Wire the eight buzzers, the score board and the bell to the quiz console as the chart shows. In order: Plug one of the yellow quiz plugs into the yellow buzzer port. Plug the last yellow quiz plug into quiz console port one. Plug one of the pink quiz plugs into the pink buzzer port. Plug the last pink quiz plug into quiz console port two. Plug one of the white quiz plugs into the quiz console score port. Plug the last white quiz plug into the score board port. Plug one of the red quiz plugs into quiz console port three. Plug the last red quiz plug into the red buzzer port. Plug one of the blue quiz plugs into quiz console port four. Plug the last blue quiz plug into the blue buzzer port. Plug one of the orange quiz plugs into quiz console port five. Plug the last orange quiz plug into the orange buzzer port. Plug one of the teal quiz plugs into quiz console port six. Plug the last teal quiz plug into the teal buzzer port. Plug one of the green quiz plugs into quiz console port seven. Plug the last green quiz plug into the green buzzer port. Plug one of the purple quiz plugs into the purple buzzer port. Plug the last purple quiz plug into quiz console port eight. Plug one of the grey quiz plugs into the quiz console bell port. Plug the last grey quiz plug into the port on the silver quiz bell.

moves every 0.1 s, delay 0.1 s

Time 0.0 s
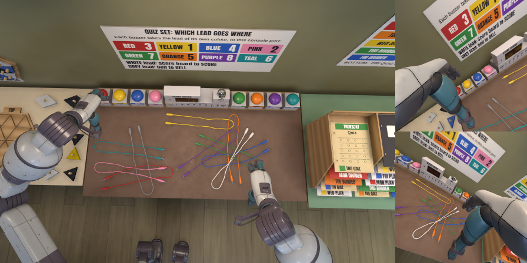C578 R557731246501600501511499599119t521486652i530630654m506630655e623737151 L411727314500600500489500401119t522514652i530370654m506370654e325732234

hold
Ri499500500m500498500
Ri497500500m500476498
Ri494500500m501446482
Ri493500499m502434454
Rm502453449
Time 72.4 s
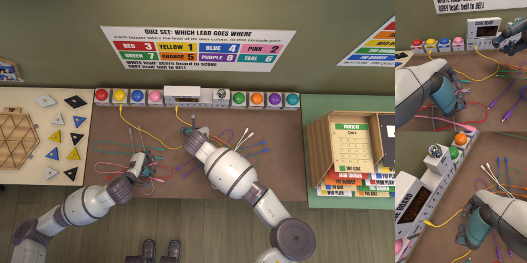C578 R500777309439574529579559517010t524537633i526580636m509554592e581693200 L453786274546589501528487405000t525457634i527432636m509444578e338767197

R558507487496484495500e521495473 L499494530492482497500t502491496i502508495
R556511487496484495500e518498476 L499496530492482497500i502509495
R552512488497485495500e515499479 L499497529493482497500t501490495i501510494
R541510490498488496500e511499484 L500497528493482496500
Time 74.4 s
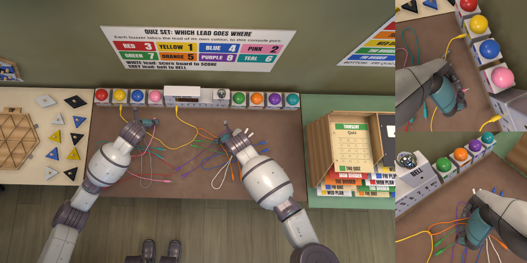C578 R533783301442581505576552539010t524537633i526580636m509554592e590692187 L452793327564567538574433494000t525457634i527432636m509444578e375763214

L501509522500495498500
L500505513
hold
Lt502491496i501508495
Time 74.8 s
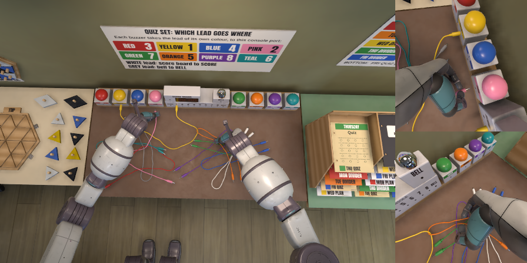C578 R533783301442581504576552539010t524537633i526580636m509554592e590692187 L452797335563565541572431499000t525457634i527432636m509444578e378761216

Lt502494497i501506497
Lt501495497i501505497
hold
hold
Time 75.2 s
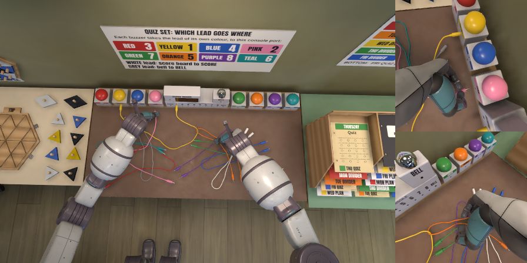C578 R533783301442581504576552539010t524537633i526580636m509554592e590692187 L452797335563565542572431498000t525457634i527432636m509444578e378761216

Lt501495498
hold
hold
L500499501498504500500
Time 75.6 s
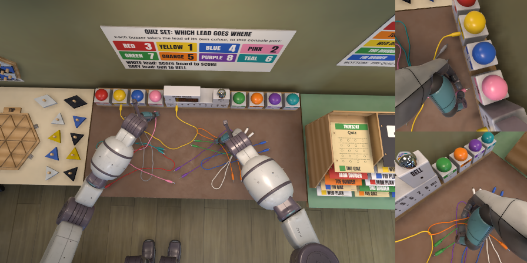C578 R533783301442581504576552539010t524537633i526580636m509554592e590692187 L452797335563565542572431498000t525457634i527432636m509444578e378761216

L500498503496508500500
L500497505495510500500t501494497
L500498504495510500500t501495498
L500498505
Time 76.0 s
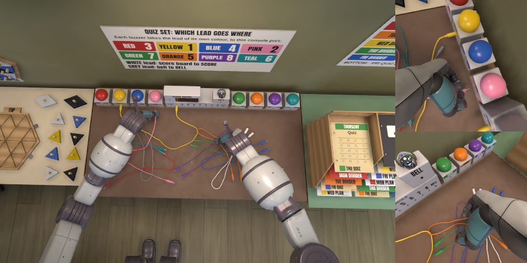C578 R533783301442581504576552539010t524537633i526580636m509554592e590692187 L452796335567568530572431494000t525457634i527432636m509444578e379757219

L500499505
L501500505
L501499506
L501500506
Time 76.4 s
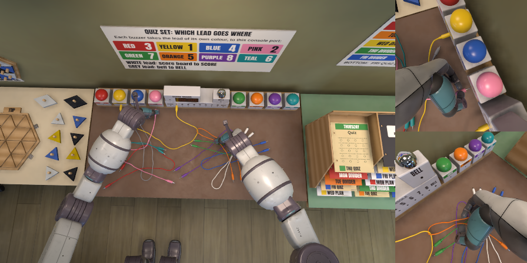C578 R533783301442581504576552539010t524537633i526580636m509554592e590692187 L453796337568568528572431493000t525457634i527432636m509444578e380755221

L500500505
L500500504
L500500504
Lt501494497
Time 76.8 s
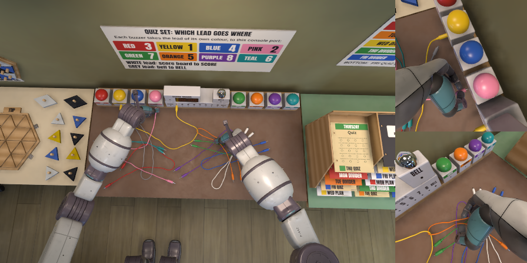C578 R533783301442581504576552539010t524537633i526580636m509554592e590692187 L453796339568568528572431493000t525457634i527432636m509444578e381754222

Lt501493497i501506497
Li501507497
Lt502491496i502508496
Li502509495
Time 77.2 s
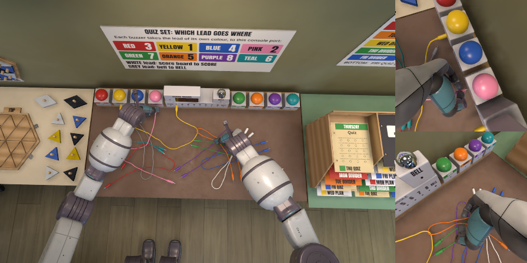C578 R533783301442581504576552539010t524537633i526580636m509554592e590692187 L453796339568568528572431493000t525457633i527432636m509444578e381754222

L500499502t503485493i503514492m500500501
L501499503t504479489i504519487
L501499505i504520487
L501499505t504479488
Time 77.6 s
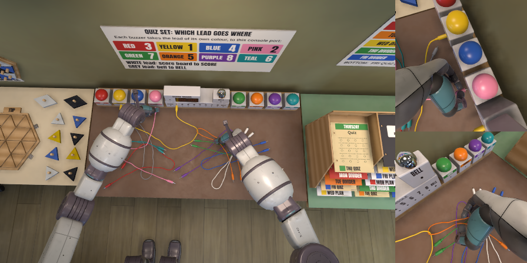C578 R533783301442581505576552539010t524537633i526580636m509554592e590692187 L453796340568568528572431493000t525456634i527432637m509444579e382753222

L500499506m500500499
L501499505i505521486
L501498506
L501499507
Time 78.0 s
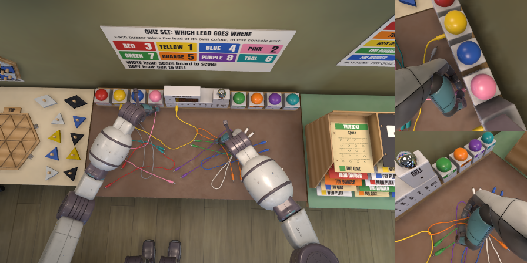C578 R533783301442581505576552539010t524537633i526580636m509554592e590692187 L453796341568568528572431493000t525456633i527432637m509444578e382752223

L501499507
L501498508
L501498508
L501498508
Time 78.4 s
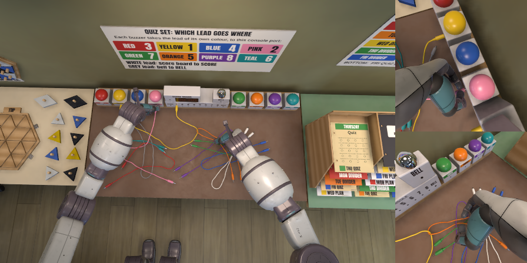C578 R533783301442581505576552539010t524537633i526580636m509554592e590692187 L453796342568568528572431493000t524456633i527432637m509444578e383751224

L501498507t503480489i505521486
L501498508
L501498508
hold
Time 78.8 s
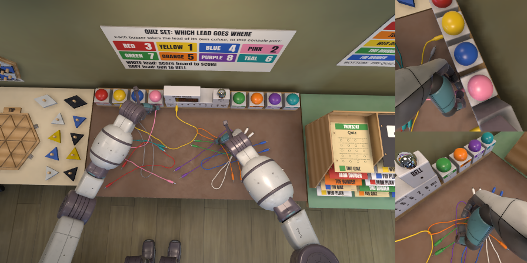C578 R533783301442581505576552539010t524537633i526580636m509554592e590692187 L453796343568568528572431493000t523455633i527431637m509444578e384751224

L501498507
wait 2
L501498504
L500499502
L500499499
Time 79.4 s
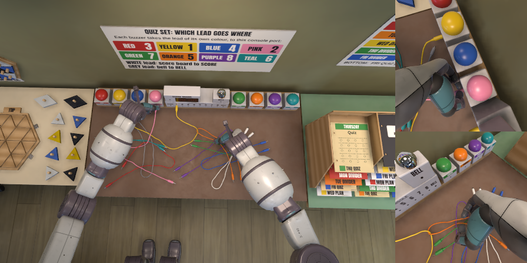C578 R533783301442581505576552539010t524537633i526580636m509554592e590692187 L453796343568568528572431494000t522455633i527431637m509444578e384751224

L499500497
L499500498500501500500
hold
L500499498
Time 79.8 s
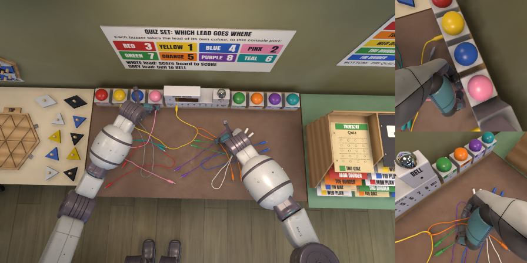C578 R533783301442581504576552539010t524537633i526580636m509554592e590692187 L453796343568568528572431493000t523456633i527432637m509444578e383751224

hold
hold
L500499499t501489495i502511494
L500499500t500499500i500501500
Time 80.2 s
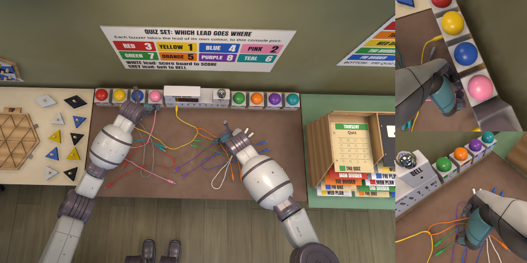C578 R533783301442581504576552539010t524537633i526580636m509554592e590692187 L453796343568568528572431493000t523456633i527432637m509444578e383751224

Lt500501500i500499500
L500500500
Lt500501499i500499499
L500500500t500502500i500499500
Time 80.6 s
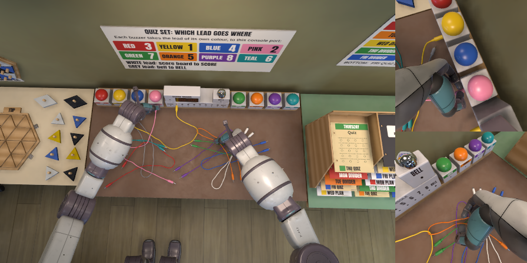C578 R533783301442581504576552539010t524537633i526580636m509554592e590692187 L453795343568568528572431493000t523457633i527430637m509444578e383751224

L496495496t500505500i499495500m500500501
L492490492t501509500i499489499m500501506e485504497
L492484485m500500507
L496480478t501503500i500495499m500500507
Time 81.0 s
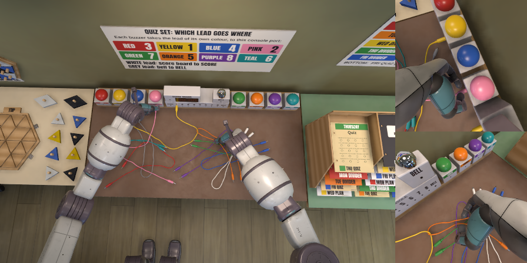C578 R533783301442581504576552539010t524537633i526580636m509554592e590692187 L451791338568568528572431493013t524465633i526420636m509445585e379753223

L503477470500502502500t500499500m500500507
L507478464500503505500t500498500m500501506e486508492
L508482460501505509500m500501505e479499498
L504487461501507512500e471489504
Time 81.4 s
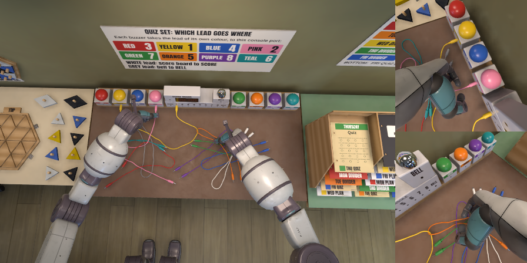C578 R533783301442581504576552539010t524537633i526580636m509554592e590692187 L453783323563573527577438488010t524464633i526420636m509446592e372756219

L500492468501507511500e473485508
L499495477500505508500e482489506
L500498488499503504500
hold
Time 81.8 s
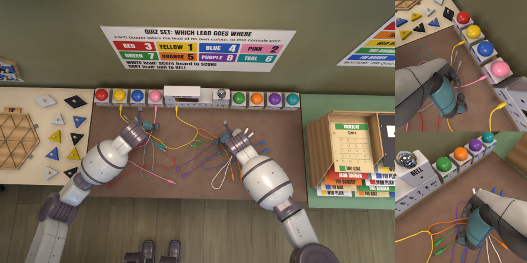C578 R533783301442581504576552539010t524537633i526580636m509554592e590692187 L452782315557579524582446483010t524464633i526420636m509446592e364753221

hold
hold
R500500500
L499500500 B500499500
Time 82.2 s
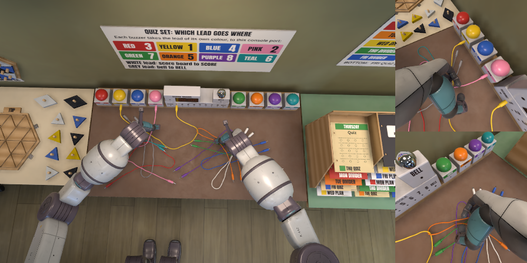C578 R533783301442581504576552539010t524537633i526580636m509554592e590692187 L452782315557579523582446483010t524464633i526420636m509446592e364752221

B500496500
B500491500
B500485500
B500480500
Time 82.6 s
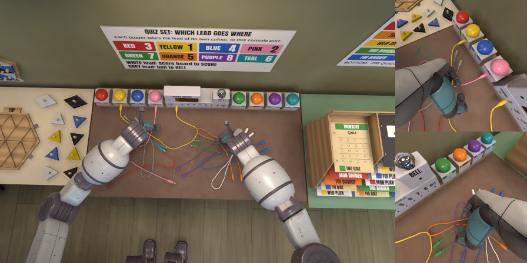C578 R536783301442581504576552539010t524537633i526580636m509554592e593692187 L455782315557579523582445483010t524464633i526420636m509446592e367752221

B500476500
B500472500
R500500500500499500500 B500468501
B500465501
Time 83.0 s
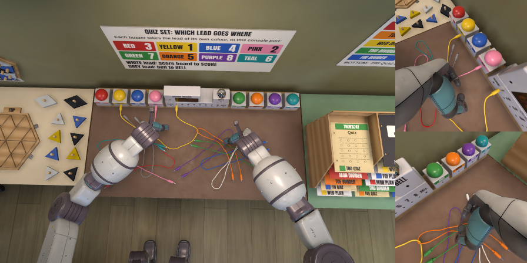C578 R547783301442581504576552539010t524537633i526580636m509554592e604692187 L466782315557579523582445483010t524464633i526420636m509446592e378752221

B500463500
B500462500
R501500500 B500460500
B500460501
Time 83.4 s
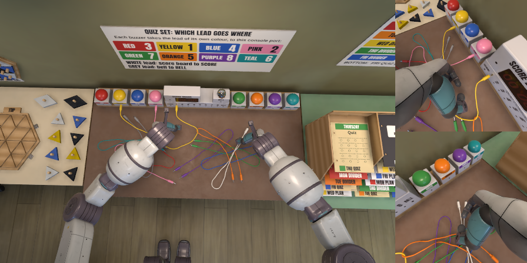C578 R562783300442581504576552540010t524537633i526580636m509554592e620692187 L481782314557579523582446483010t524464633i526420636m509446592e394752220

B500460500
B500461500
B500463500
B500465501
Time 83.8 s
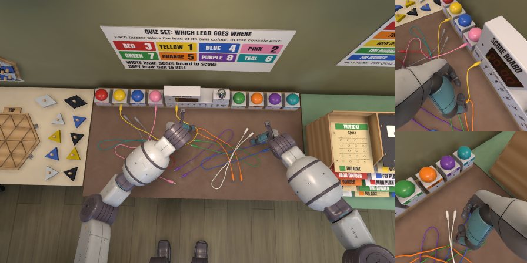C578 R578783300442581504576552540010t524537633i526580636m509554592e635692186 L497782314557579523582446484010t524464633i526420636m509446592e409752220

B499468501
B499471500
B500476500
B500480500
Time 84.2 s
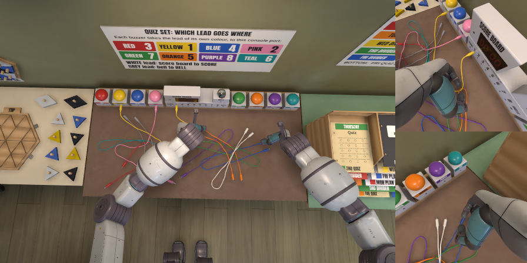C578 R590783299442581504576552540010t524537633i526580636m509554592e647692186 L509782313557579523582446484010t524464633i526420636m509446592e421752219

B500485500
B500489500
hold
hold
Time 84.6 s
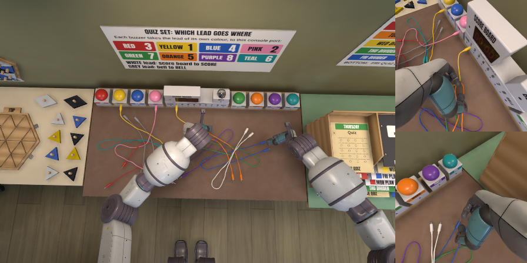C578 R595783300442581504575552540010t524537633i526580636m509554592e652692186 L514782313557579523582446484010t524464633i526420636m509446592e426752219

hold
hold
hold
hold
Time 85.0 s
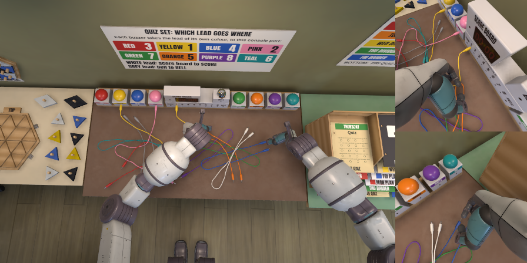C578 R594783300442581504576552540010t524537633i526580636m509554592e652692186 L513782313557579523582445484010t524464633i526420636m509446592e426752219

hold
hold
hold
L495499495501504501500
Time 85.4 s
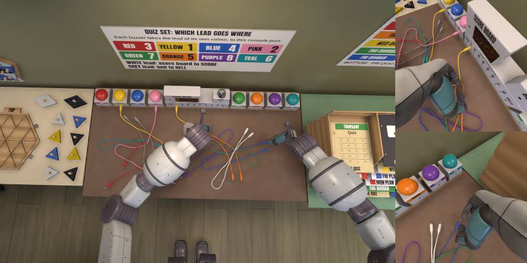C578 R594783300442581504576552540010t524537633i526580636m509554592e652692186 L513782313557579523582446484010t524464633i526420636m509446592e426752219

L490498489502508502500
L484497483503513504500
L480495479504516505500
L478494476504518505500
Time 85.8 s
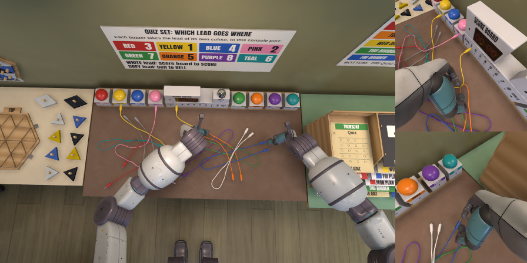C578 R594783300442581504576552540010t524537633i526580636m509554592e652692186 L507780306556581517581452465010t524464633i526420636m509446592e416753216

L477495475505519504500e458497487
L477495475505519504500e456495485
L477496476505519504500e456494484
L478496475505519503500e458494482
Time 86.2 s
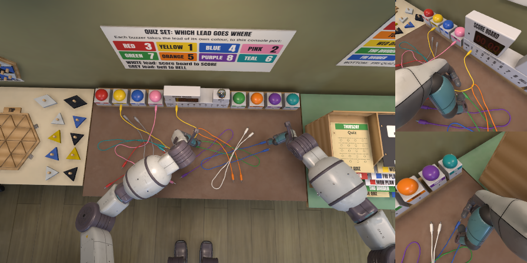C578 R594783300442581504576552540010t524537633i526580636m509554592e652692186 L498779295554584509571460442010t524464633i526420636m509446592e399751210

L478497476506519502500e457494479
L477497476506519502500
L477500476506519501500
L478501476506519501500
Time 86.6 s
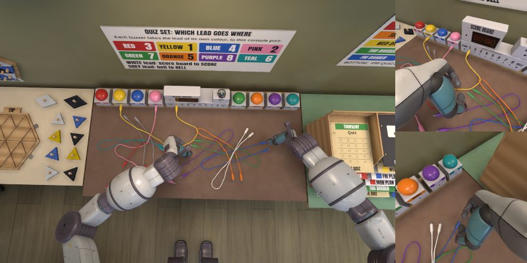C578 R594783300442581504576552540010t524537633i526580636m509554592e652692186 L490778286553585503557468424010t524464633i526420636m509446592e382749201

L478502476506519500500
L478503476506519500500
L478504477507519499500e459485469
L478506477507519498500
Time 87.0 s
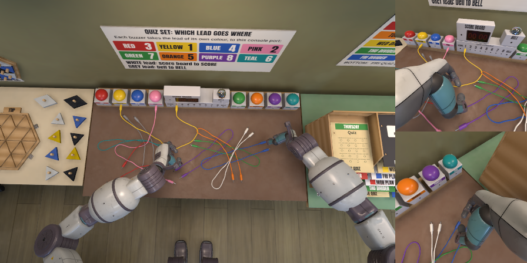C578 R594783300442581504576552540010t524537633i526580636m509554592e652692186 L481779276552586497534476409010t524464633i526420636m509446592e366744190

L478507478506519498500
L478508477506519498500
L478509478506518497500
L479510478506518496500
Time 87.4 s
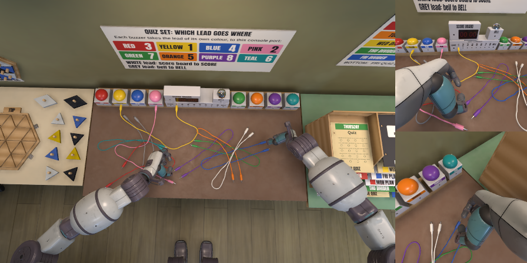C578 R594783300442581504576552540010t524537633i526580636m509554592e652692186 L472782265552585491506486401010t524464633i526420636m509446592e352737176

L479511478506519496500
L479511478505519496500
L478512478505519496500
L478513478505519495500
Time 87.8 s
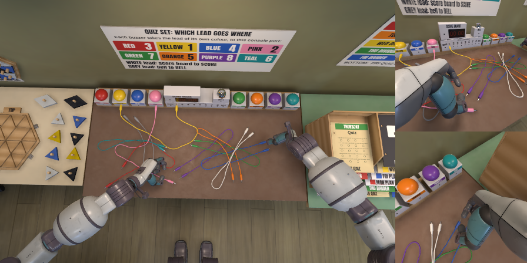C578 R594783300442581504576552540010t524537633i526580636m509554592e652692186 L463787255552584484479495402010t524464633i526420636m509446592e343728165

L478515478504517495500
L481516482503513496500
L486516487501508497500e493489492
L493511493500504498500
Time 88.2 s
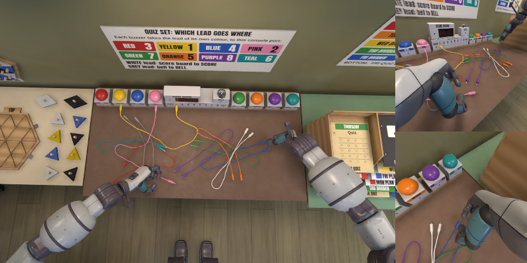C578 R594783299442581504576552540010t524537633i526580636m509554592e652692186 L457793248553582479463500407010t524464633i526420636m509446592e337721159

L497505498
hold
hold
hold
L509507502
